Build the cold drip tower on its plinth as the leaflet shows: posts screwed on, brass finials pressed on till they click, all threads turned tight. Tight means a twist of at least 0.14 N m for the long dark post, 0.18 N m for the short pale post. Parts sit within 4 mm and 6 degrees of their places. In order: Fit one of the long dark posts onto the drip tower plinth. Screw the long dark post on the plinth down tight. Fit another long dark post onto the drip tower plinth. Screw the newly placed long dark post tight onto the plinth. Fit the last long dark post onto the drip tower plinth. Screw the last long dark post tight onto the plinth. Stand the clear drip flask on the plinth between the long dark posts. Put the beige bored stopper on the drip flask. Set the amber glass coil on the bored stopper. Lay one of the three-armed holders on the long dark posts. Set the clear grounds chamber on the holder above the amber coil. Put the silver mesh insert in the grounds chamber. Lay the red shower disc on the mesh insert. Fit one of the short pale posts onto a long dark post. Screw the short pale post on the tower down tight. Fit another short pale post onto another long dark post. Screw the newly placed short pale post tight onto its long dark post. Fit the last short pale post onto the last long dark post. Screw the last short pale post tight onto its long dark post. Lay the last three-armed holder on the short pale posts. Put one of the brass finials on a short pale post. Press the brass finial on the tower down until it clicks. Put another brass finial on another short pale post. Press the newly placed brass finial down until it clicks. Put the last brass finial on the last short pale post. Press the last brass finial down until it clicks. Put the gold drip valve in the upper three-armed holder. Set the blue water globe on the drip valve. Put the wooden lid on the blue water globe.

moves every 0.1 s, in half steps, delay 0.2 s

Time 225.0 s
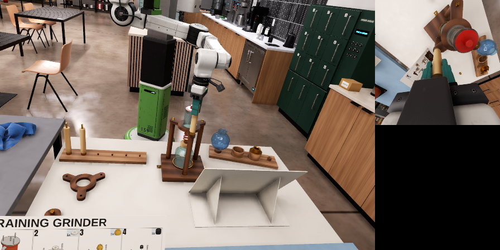C528 R524615494500600500543500590025e518547576

hold
hold
hold
R498500500498492500500
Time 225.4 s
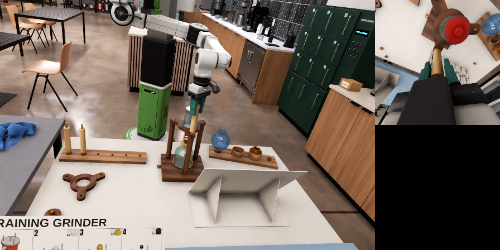C528 R524615494500600500567500574035e518546576

R498500500498454500500
R500500502500414500500e500502498
R500498502500394500500
R500498500500388500500e500502500
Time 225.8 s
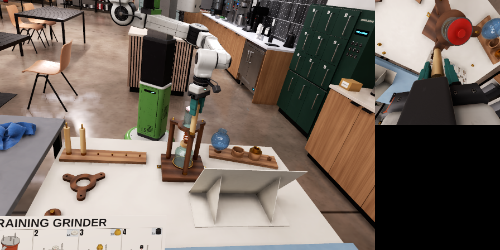C528 R524615494500600499556501583035e518547576

R500498500500388500500
R500500500500388500500
R500500500500390500500e499508496
R500500500500390500500
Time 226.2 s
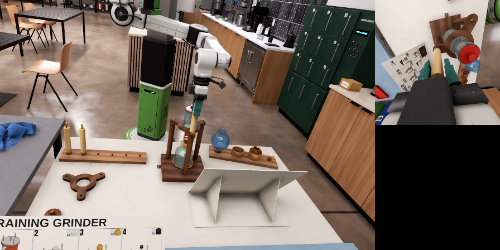C528 R524615494500600500479500598035e518548576

R500498500500388500500e500500502
R498500502500388500500
R500500502500388500500
R500500500500390502500e498512500
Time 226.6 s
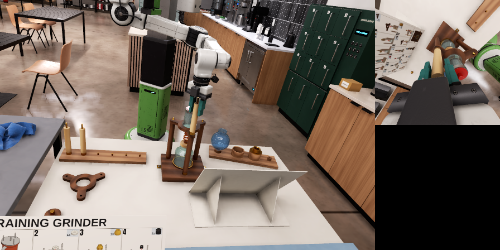C528 R524615494500600500414500551035e518549576

R500498500500390502500
R500498500500388500500e498508498
R500500500500388500500
R500500500500390500500e498510498
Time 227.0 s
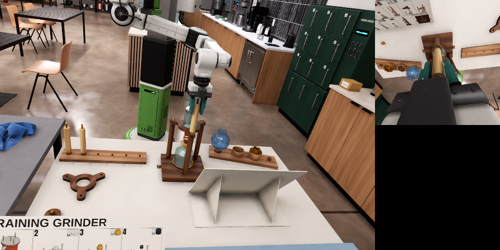C528 R524615494500600500404500471035e517551576

R500500500500388500500
R498498500500388500500e498510500
R498498500500390500500
R500498500500390500500e498510502
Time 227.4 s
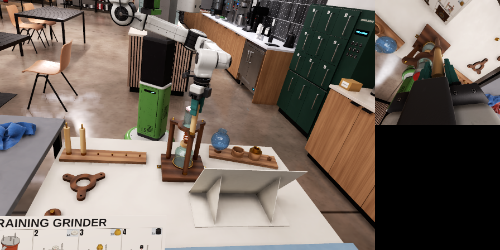C528 R524615494500600500457500410035e517554576

R500500502500388500500
R500500502500388500500e498512502
R500500500500388500500
R500500500500396500500
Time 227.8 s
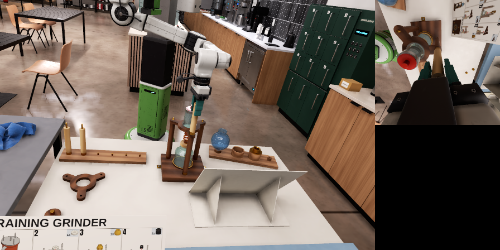C528 R524615494500600500537500407035e516557576

R500500500500436500500e498506500
R500498500500476500500
hold
R500500500500500500465
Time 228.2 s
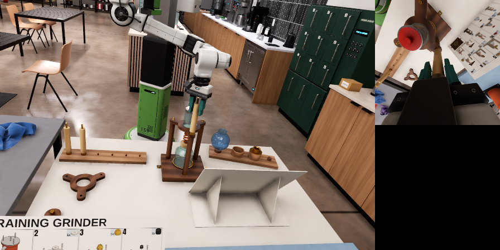C528 R524615494500600500587500452035e516559576

hold
hold
hold
hold
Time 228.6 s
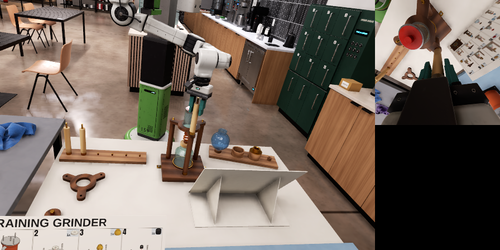C528 R524615494500600500589500454031e516559576

hold
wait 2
R500500500500546500500
R500500500500590500500
R500500500500608500500e504484503
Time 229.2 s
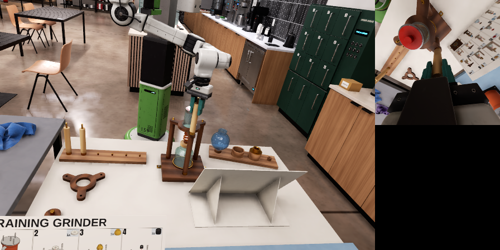C528 R524615494500600500588500453025e516559576

R498500500500610500500
R498500502500610500500e504484503
R500500502500608500500
R500500502500608500500e504484503
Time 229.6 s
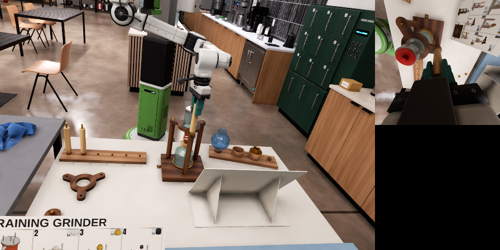C528 R524615494500600500535500406025e516556576

R500500502500610500500
R500500502500610500500
R498500502500610500500e502490500
R500500502500610500500
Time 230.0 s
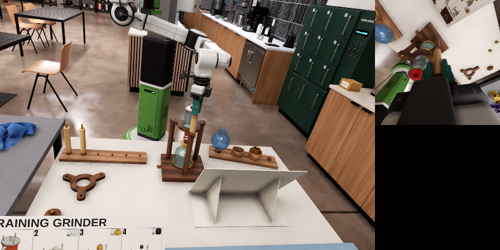C528 R524615494500600500456500410025e517553576

R500500502500610500500e502488498
R500500502500608500500
R500500502500608500500e502488500
R500500502500610500500
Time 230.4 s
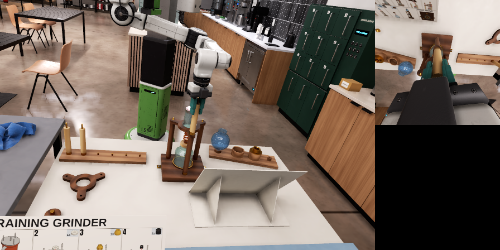C528 R524615494500600500404500470025e517551576

R500500502500610500500
R500500502500610500500e502490500
R500500502500608500500
R500500502500608498500
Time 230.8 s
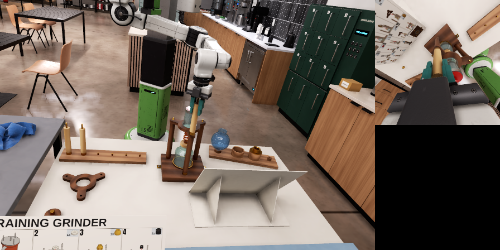C528 R524615494500600500413500549025e518550576

R502500502500606498500e502490502
R502500502500590500500
R502500502500572500500
R502500502500564500500
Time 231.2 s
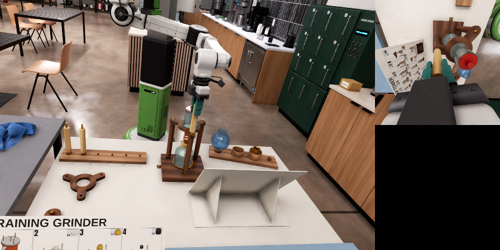C528 R524615494500600500474500597025e518548576

R502500502500562500500e500494498
R500500502500562500500
R500500502500564500500
R500500502500564500500
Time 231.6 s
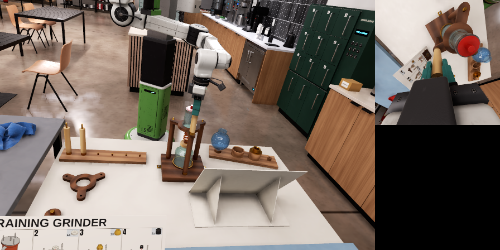C528 R524615494500600500522500598026e518547576

R500500502500558500500e501492504
R500500502498538500500
hold
R500500502500504500500
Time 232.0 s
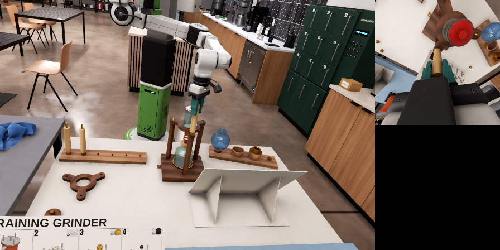C528 R524615494500600500562500579026e518546576

hold
R500500502500504500500
R500500502500520500500
R500500502500536500500
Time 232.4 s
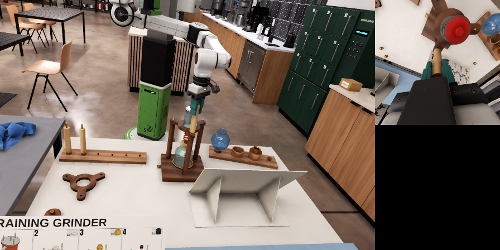C528 R524615494500600500567500574025e518546576

R500500502500530500500
hold
hold
R500500500500504500517
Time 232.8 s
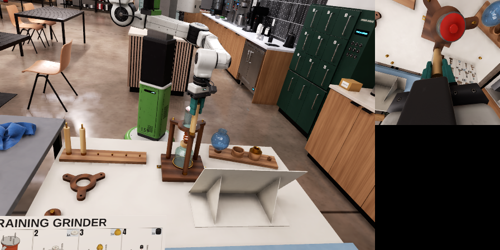C528 R524615494500600500578500562025e518546576

hold
R500500500500502500500
hold
hold
R500498500
